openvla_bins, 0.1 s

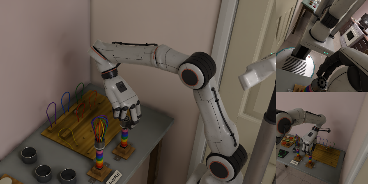R -50 109 1800, -6 77 63, 66 50 -55, 39, tips 21 36 176, 34 96 178, 9 96 177, -14 61 80, -31 59 72. Base. Camera 1395, 6 -78 -63

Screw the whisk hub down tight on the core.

128 128 128 130 97 104 75 128 128 128 128 128 128 128 128 128 128 128 130 128 128 130 128 128 128
